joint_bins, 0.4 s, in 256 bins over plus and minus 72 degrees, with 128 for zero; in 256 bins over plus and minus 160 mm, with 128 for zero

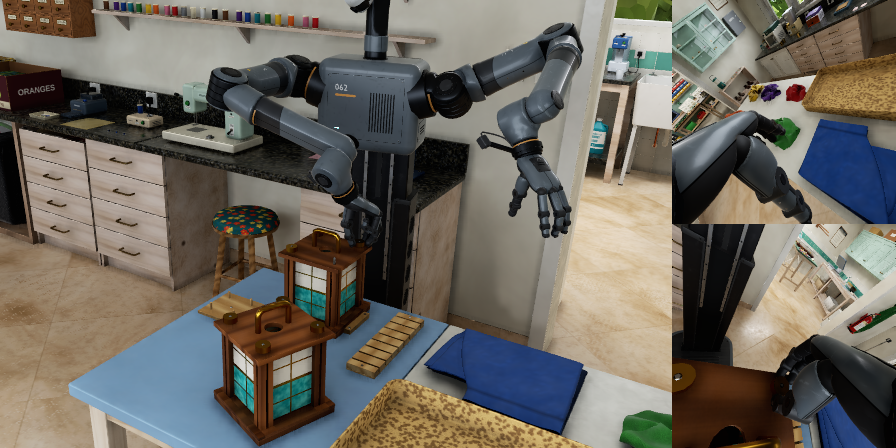R joints 87 35 -91 106 121 -54 -69, 385 78 199, 4 -1 -100, -77 64 -4, 24, tips 16 27 122, 25 68 124, 6 67 123, -14 43 56. L joints 39 125 -52 116 -101 53 -111, 452 473 340, -1 0 -100, -71 -70 1, 96, tips 17 13 122, 29 -106 123, 6 -107 125, -18 -107 121. Torso joints 774. Base. Camera 1788 486 824, -88 -30 -37, -33 94 3

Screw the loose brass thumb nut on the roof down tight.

128 102 133 103 127 76 62 59 128 128 128 128 128 128 128 128 128 128 128 128 128 128 128 129 127 128 129 255 128 128 128 128 128 128 128 128 128 128 128 128 130 128 128 128
